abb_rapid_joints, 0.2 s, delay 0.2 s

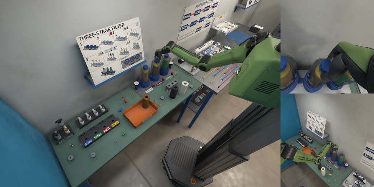R joints 31 20 68 -65 43, 646 -372 223, 11 11 -99, 70 -71 0, 28, tips 15 17 124, 15 76 125, 6 43 74, -10 40 66. Torso joints 936. Base. Camera 323 648 1010, 27 -58 -77, -89 -46 3
MoveAbsJ [30.8,19.8,67.7,-65.4,43.2], vmax, fine, tool0;
g_MoveTo 27.6;
Set_thumb [15.4,17.2,123.9];
Set_index [15.3,76.2,125.4];
Set_middle [6.0,43.3,73.7];
Set_ring [-9.8,40.4,65.8];
Set_torso [936.2];
Set_base [0.0,0.0,0.0];

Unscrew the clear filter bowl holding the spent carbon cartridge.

MoveAbsJ [23.4,21.3,74.2,-58.3,68.4], vmax, fine, tool0;
g_MoveTo 30.2;
Set_thumb [15.3,15.4,124.2];
Set_index [15.0,77.8,125.6];
Set_middle [5.6,43.4,74.0];
Set_ring [-9.9,40.5,66.5];
Set_base [-0.1,0.0,0.0];
